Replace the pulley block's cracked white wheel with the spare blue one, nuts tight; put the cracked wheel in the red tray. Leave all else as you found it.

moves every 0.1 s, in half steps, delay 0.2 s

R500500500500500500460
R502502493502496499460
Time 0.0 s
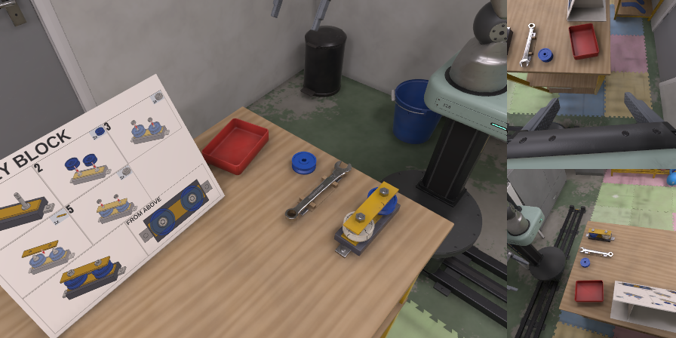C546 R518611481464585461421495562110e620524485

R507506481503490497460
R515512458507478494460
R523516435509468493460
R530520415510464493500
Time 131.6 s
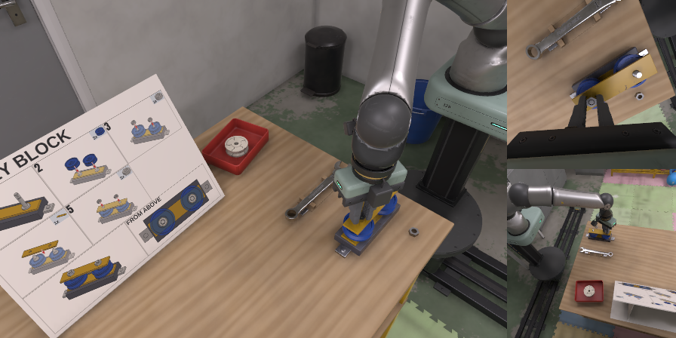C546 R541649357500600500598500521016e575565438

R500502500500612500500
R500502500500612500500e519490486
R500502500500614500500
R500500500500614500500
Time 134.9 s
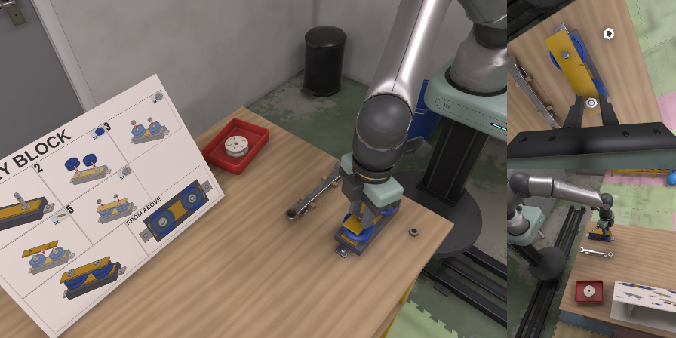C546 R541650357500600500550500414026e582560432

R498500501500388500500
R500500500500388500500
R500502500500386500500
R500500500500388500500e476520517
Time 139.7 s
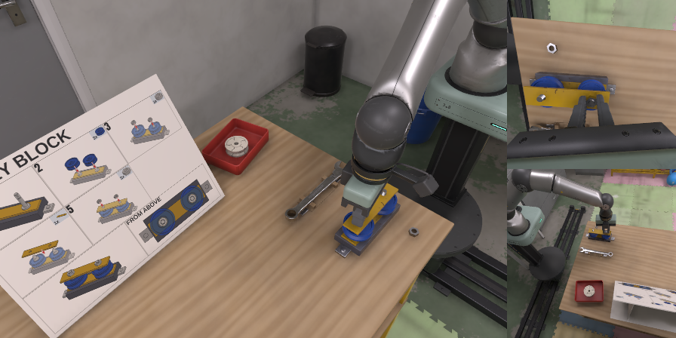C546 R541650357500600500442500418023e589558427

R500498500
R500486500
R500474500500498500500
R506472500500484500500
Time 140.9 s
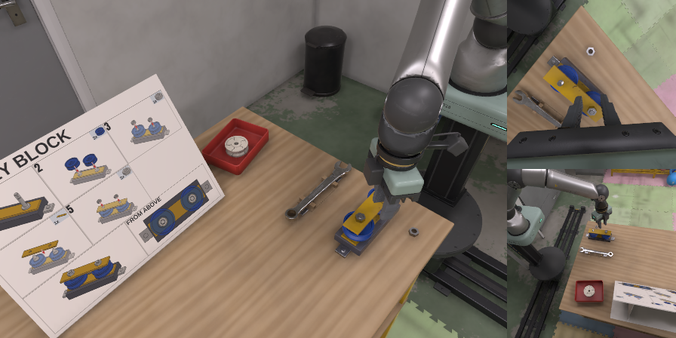C546 R552643358500600500520500402030e590551433

R552534502500404500500e490504509
R544542502500406500500e483512507
R538546502500408500500
R527540501499428498500
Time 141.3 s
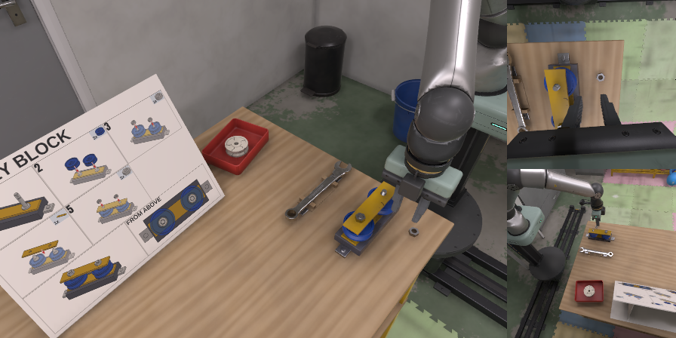C546 R563649358500600500581500442030e588551436

R517526501500454500500
R508514500500476500500
hold
R498500501
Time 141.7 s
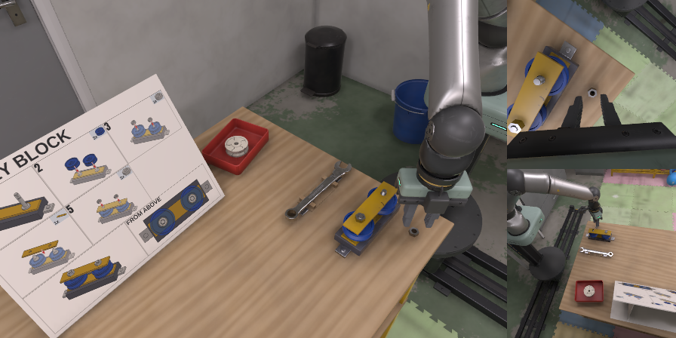C546 R570657359500600500600500493030e584554436

hold
R500502500
R500518500
R500532500500502500500
R500532500
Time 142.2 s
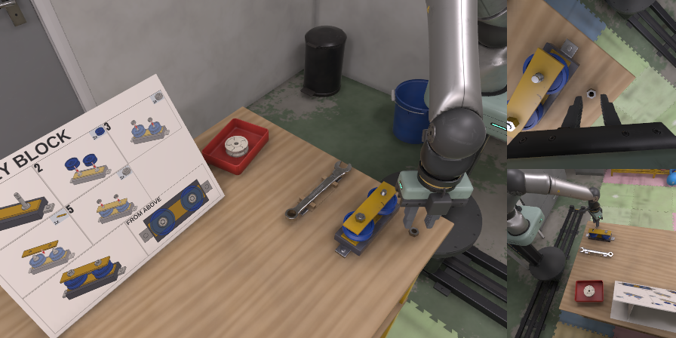C546 R570658358500600500600500496030e584555436

R500524500
R500516500
R500508500500500500483
hold
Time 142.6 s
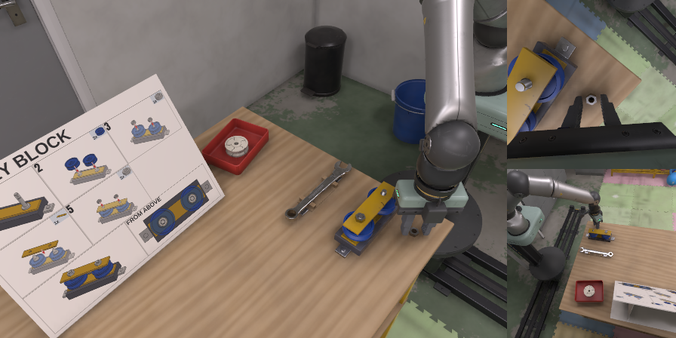C546 R570664359500600500600500495030e583557434

hold
hold
hold
hold
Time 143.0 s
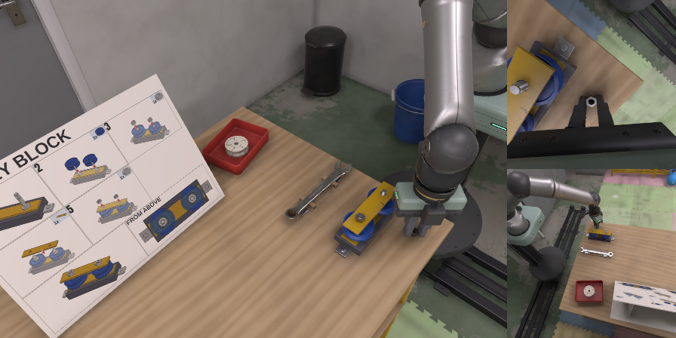C546 R570665358500600500600500495017e583558434

R500490500
R500478500500496500500
R497468503500482500500
R493462506500462500500
R489456512500432500500e483496534
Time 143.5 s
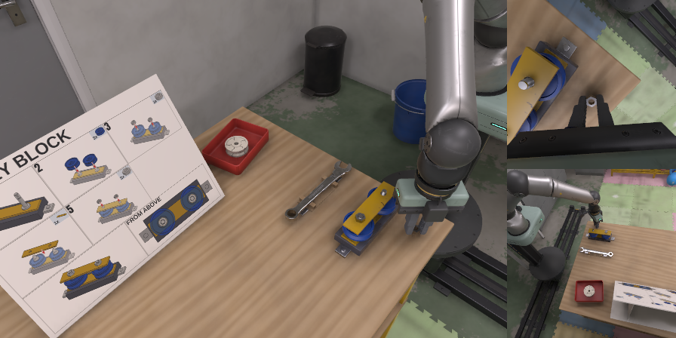C546 R570662359500600500600500499017e583557435

R484456517502406499500e474504541
R477458521502396499500e473504543
R476458524500394500500e473504545
R474462526500394500500e473508545
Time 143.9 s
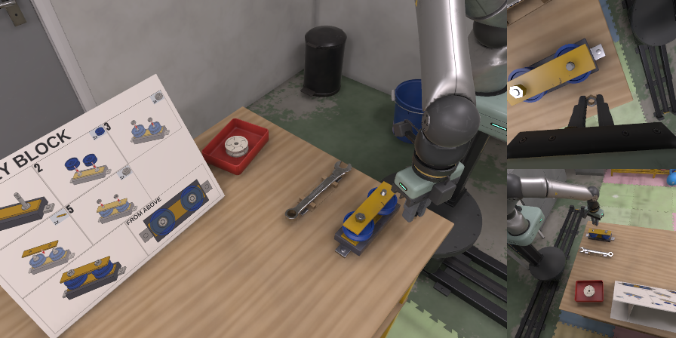C546 R567653362500600500584500554017e580556442

R474468526500394500500e475512543
R474474524500394500500e474516541
R474482524500394500500e471522537
R477494521500394500500e470526534
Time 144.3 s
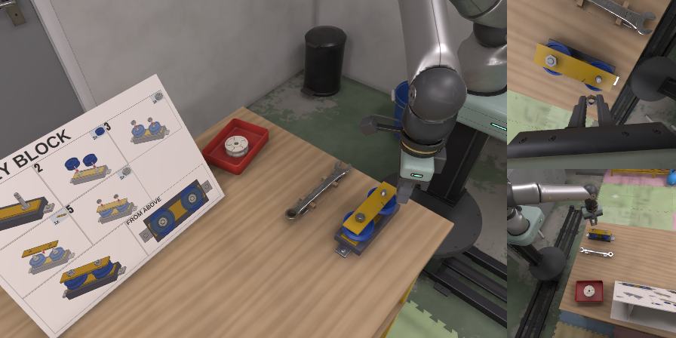C546 R561644367500600500519500598017e574557451

R481502520500398500500e472528527
R487508514500422500500e478526519
R491512507500448500500
R497514503500474500500
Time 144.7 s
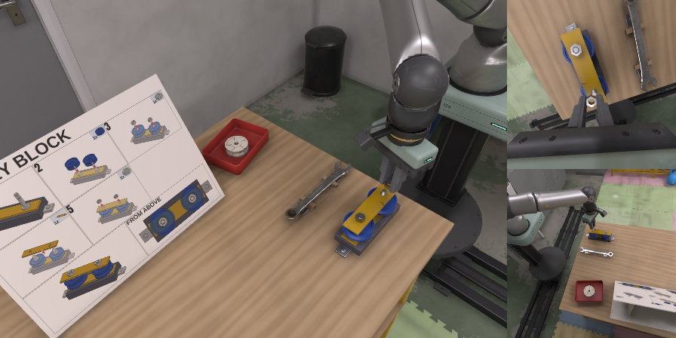C546 R556643372500600500445500583017e568563459

R501512502
hold
R500502500500500500500
hold
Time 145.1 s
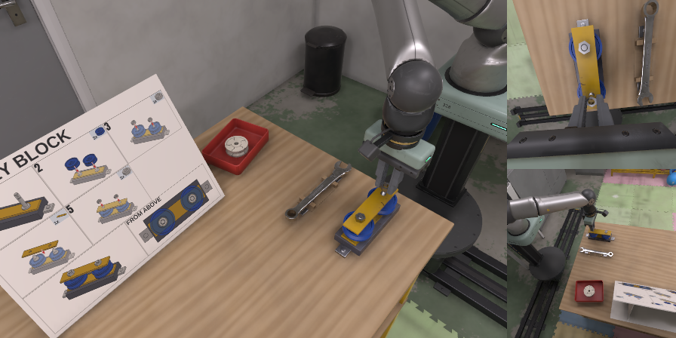C546 R556646373500600500431500573017e566566460

hold
R500502500
R500504500
R500506500
R499506498
R499508498
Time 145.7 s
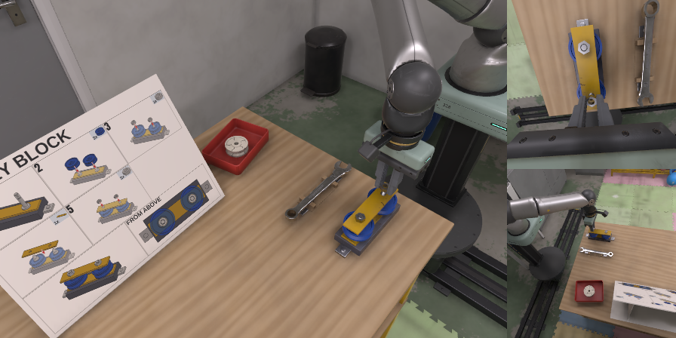C546 R556646373500600500431500573017e565566460

R500510500
hold
R500502500
hold
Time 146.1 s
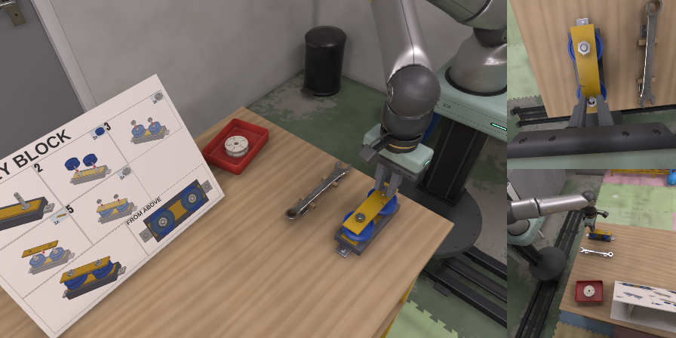C546 R556648373500600500431500573017e565567460

hold
R500502500500548500500
R500502500500596500500e518474489
R500502500500612500500
R500502500500612500500
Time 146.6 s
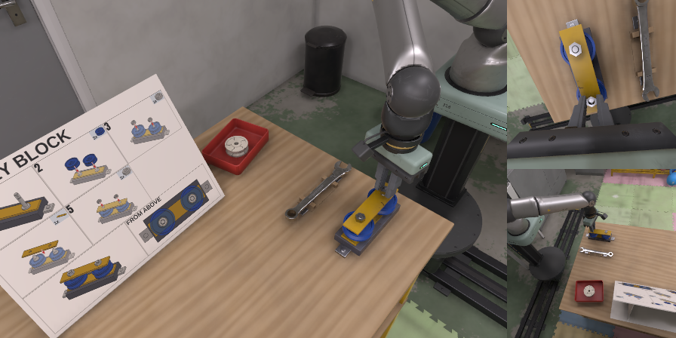C546 R556648373500600500452500588016e566565459

R500502500500614500500
R500502500500614500500e527474484
R500502500502614499500
R500502500502612499500
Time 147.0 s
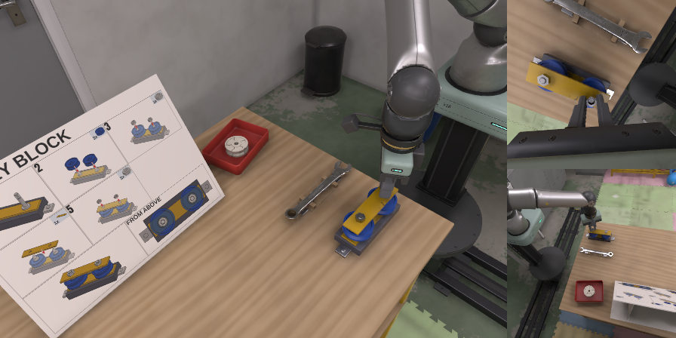C546 R556648372500600500536500593016e572558456

R501502502500612500500
R501502502500612500500e526478482
R501502502502614499500
R501502502502614499500
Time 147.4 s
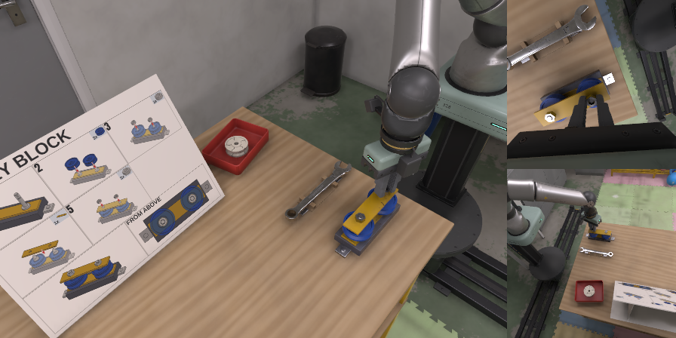C546 R556648372500600499595500532017e579552452

R501502502500612500500
R501502502500612500500e526486480
R501502502502614499500
R502502501502614499500
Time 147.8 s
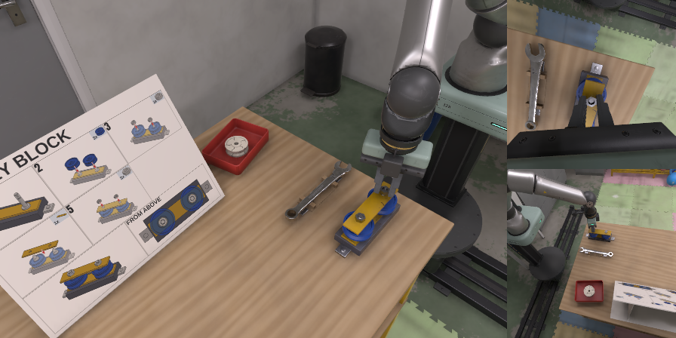C546 R556648372500600499586500448016e585548447

R502502501500612500500
R502502501500612500500
R502502501499612498500e522494481
R502502501499612498500
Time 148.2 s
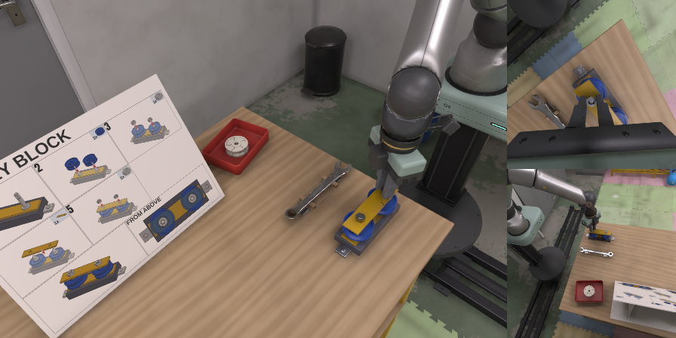C546 R555648372499600500515500401017e592545442

R502502499500612500500
R502502499500614500500
R502502499500612500500e520498482
R502502499500604500500
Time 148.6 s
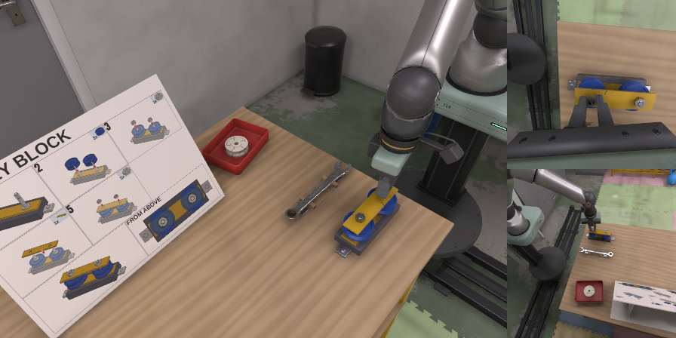C546 R556648373500600500434500425016e598543438

R502502499500564500500
R502502499500522500500
hold
hold
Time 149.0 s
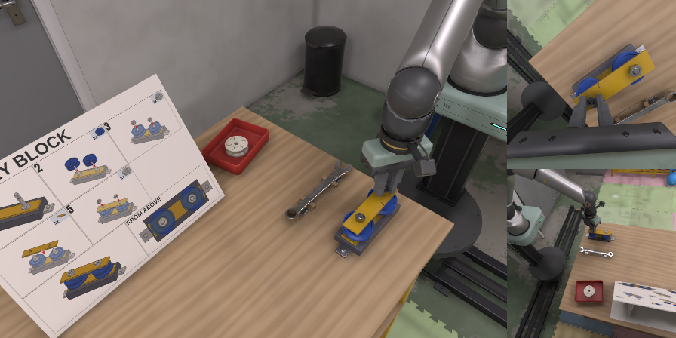C546 R556648373500600500403500477017e602542434

R502502499500498500510
hold
hold
hold
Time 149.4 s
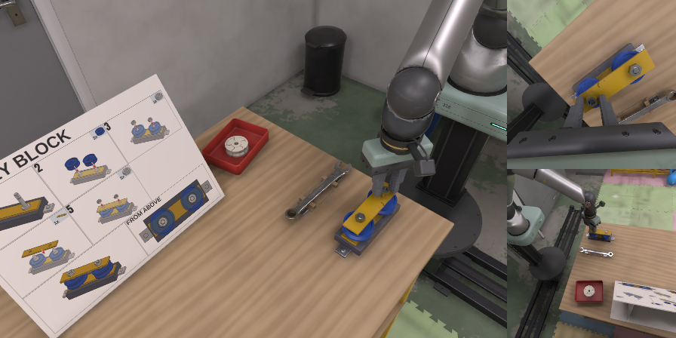C546 R556649373500600500403500477027e602542434

R498500501500492500500
R498500501500452500500
R500500500500410500500
R500500500502392499500
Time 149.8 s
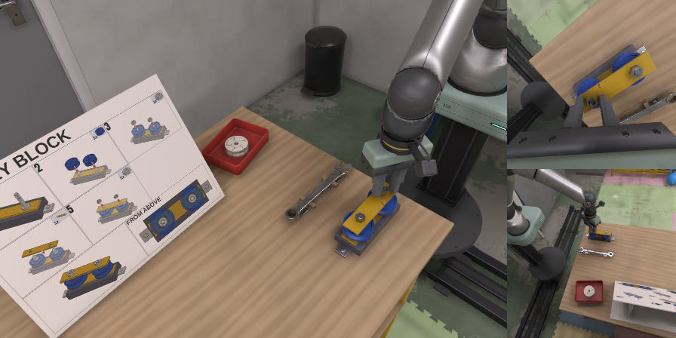C546 R556649373500600500405500469027e602542435

R500500500502388499500
R499500498499388498500e469508523
R500500500499388498500
R498500501500388500500
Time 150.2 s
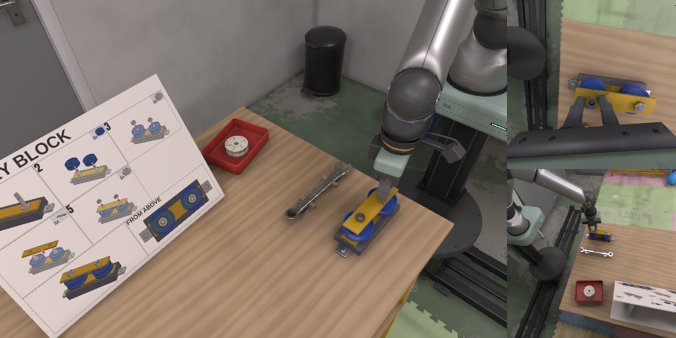C546 R556649372500600500458500409027e597543438

R502500499500388500500
R500500500500388500500e469512523
R500502500500388500500
R500500500500388500500
